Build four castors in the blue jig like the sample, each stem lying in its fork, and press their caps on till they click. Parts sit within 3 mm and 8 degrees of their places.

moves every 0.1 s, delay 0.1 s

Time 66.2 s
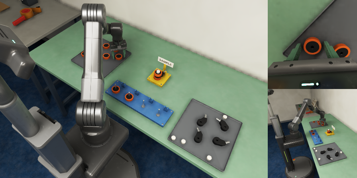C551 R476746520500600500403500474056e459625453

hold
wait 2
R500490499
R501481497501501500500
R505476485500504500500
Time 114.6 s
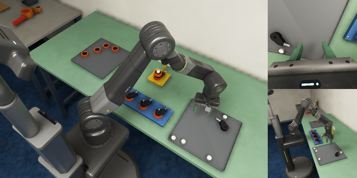C551 R595728393499600500402499521057e523610389

R549503481500484499500
R546504482500485499500
R541505484500486499500
R529507488500490499500
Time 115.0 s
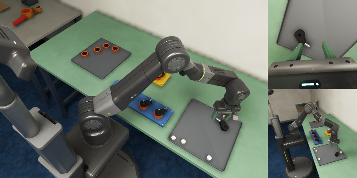C551 R617730385499600500400499497057e537623385

R517507493500494499500
R507504497
hold
hold
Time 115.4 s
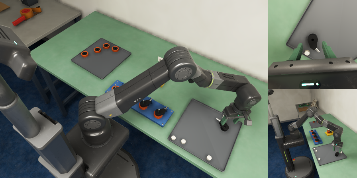C551 R626733381500600500401500486057e544631384

hold
R499499500
R499500500
R498507500500499500500
R498516500
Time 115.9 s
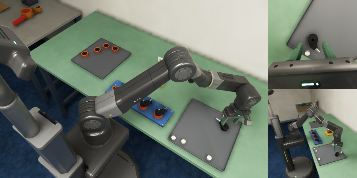C551 R626733381500600500401500487057e544631384

R498523500
R498526500500499500500
R499520500
R499512500500500500467
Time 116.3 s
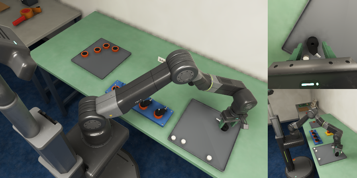C551 R626742381500600500401500485057e547635385

R499504500
R499501500
hold
hold
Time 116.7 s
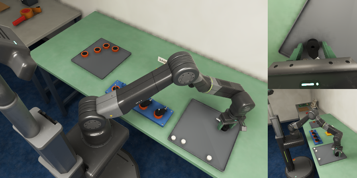C551 R626746381500600500401500485057e548637385

hold
R498499499
hold
hold
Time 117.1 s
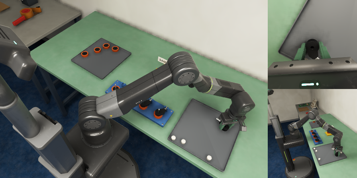C551 R626746381500600500401500485037e548637385

R499499500
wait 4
R498498500
R497498500
hold
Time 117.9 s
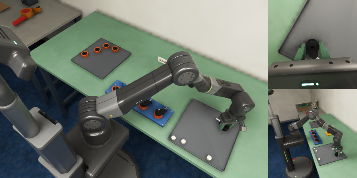C551 R626746381500600500401500485037e548637385

hold
hold
R499490500
R497480500
R489470504500505499500
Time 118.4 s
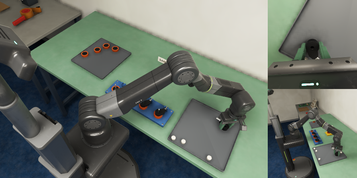C551 R625742381500600500401500485037e546634385

R478466508500510500500
R465471514500512500500
R455481518500513500500
R451488520500513500500
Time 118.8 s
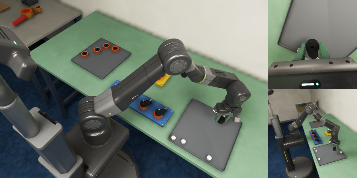C551 R614731386501600500400501500037e538624386

R450492521500513501500
R449495521500514501500
R449495520500514501500
R449495520500514500500
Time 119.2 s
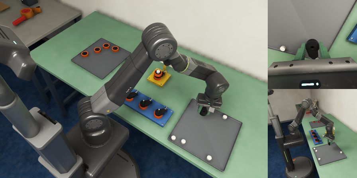C551 R589728396500600500403500524037e520608390

R449495521500514500500
R448495521500513501500
R449495520501513501500
R450495520501514500500
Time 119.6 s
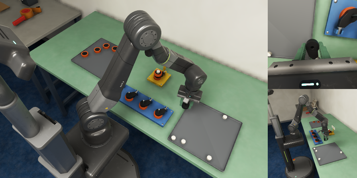C551 R570726404500600500409500541037e509601393

R449495521500514500500
R448495521500513500500
R449495521500513501500
R450495520501514501500
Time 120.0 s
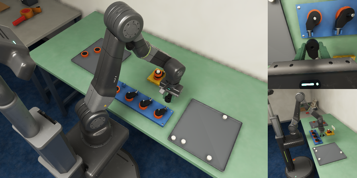C551 R547725413501600500419501559037e494595394

R450495520501514500500
R449495521500514500500
R449496521500514501500
R450496521501514501500
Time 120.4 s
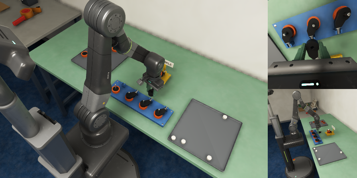C551 R522723423501600499436501577037e476590393

R450495521501513501500
R450495521500513501500
R450496521500514501500
R450496521501514501500
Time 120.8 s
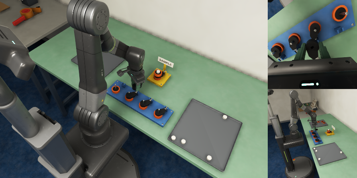C551 R500721432501600499453501588037e465587391

R450497521501514500500
R453501520500513501500
R459505519500511501500
R472510514501508501500
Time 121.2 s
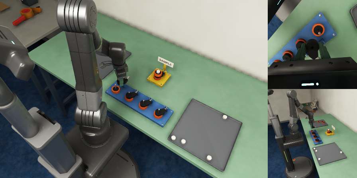C551 R482721440501600499470501595037e460587390

R485512508501505501500
R494508503
R498502501500501500500
hold
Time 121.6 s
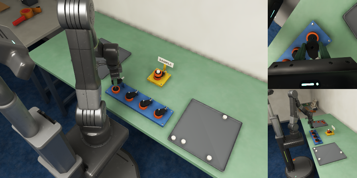C551 R475725443500600500476500597037e457588396

hold
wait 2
R502500499
hold
hold
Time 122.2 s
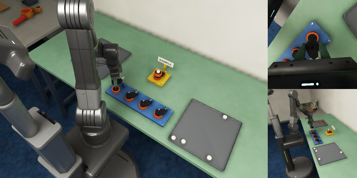C551 R476725442500600500476500597037e458588396

hold
R501505500
R501510500
R500510500
R500508500
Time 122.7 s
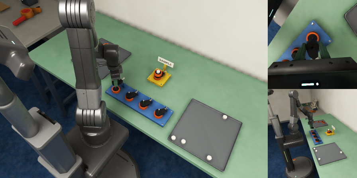C551 R476727443500600500476500597037e458589399

R500510499
R500514499
R500516500
R500516500
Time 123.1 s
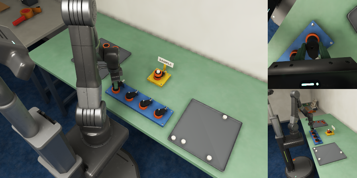C551 R476733443500600500476500597037e458592408

R500514499
R501511499
hold
R500501499
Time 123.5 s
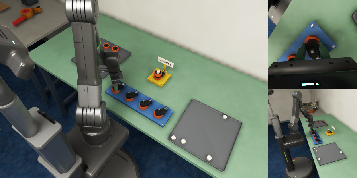C551 R476739443500600500476500597037e459594414

hold
hold
R500500499500500500517
hold
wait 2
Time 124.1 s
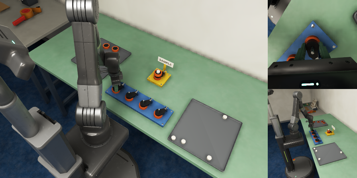C551 R476739443500600500476500597037e458594414

hold
R500499500
hold
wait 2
R500491499
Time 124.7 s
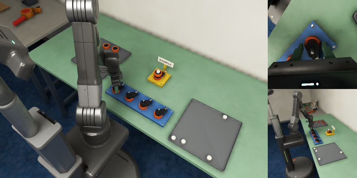C551 R476739443500600500476500597054e458594414

R500481500
R500469504500499500500
R500464511500497500514
R498475528500495500500
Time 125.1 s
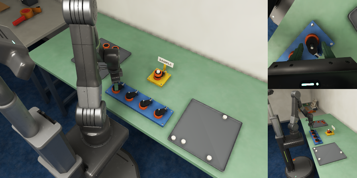C551 R476731444500600500476500597054e458591404

R497490545500493500500
R496500553500492500500
R496503554500492500500
R497505553500492500500
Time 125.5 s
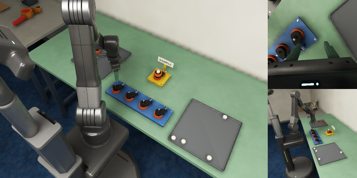C551 R475725461500600500466500594068e457592408

R497505553500491500500
R497505552501491500500
R496505552501492500500
R496505552501492500500
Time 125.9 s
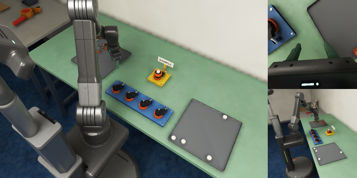C551 R473727485500600500454501589068e457600424

R497505552500491501500
R497505552500492501500
R497505552501492500500
R497504552501491500500
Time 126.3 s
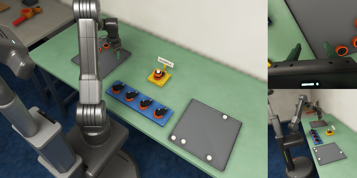C551 R471730512500600499442501581068e455614443

R497505551501492500500
R497507548501493500500
R497508543501493500500
R498508530501495500500
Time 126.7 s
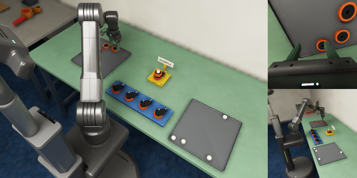C551 R469733534500600499432501574068e455629457

R499507517501497500500
R499504507
hold
R500499499
